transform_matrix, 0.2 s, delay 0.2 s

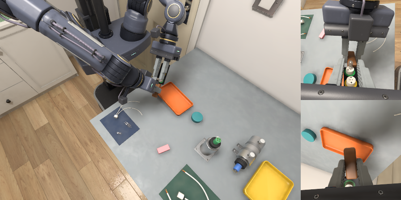R 522 -48 952, 16 59 -79, -91 -23 -36, 21. L 504 -21 1006, 33 -55 -77, -94 -16 -30, 24. Camera 800 -296 1476, -41 32 -85, 60 80 1
right matrix: 0.393 -0.906 0.160 0.522 -0.773 -0.230 0.591 -0.048 -0.498 -0.356 -0.791 0.952; gripper: 0.021
left matrix: -0.041 -0.942 0.332 0.504 -0.823 -0.157 -0.546 -0.021 0.567 -0.295 -0.769 1.006; gripper: 0.024

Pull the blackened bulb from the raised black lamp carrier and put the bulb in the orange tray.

right matrix: 0.392 -0.906 0.160 0.522 -0.772 -0.230 0.592 -0.048 -0.500 -0.356 -0.790 0.952; gripper: 0.000
left matrix: -0.039 -0.943 0.331 0.508 -0.823 -0.157 -0.546 -0.027 0.566 -0.294 -0.770 0.997
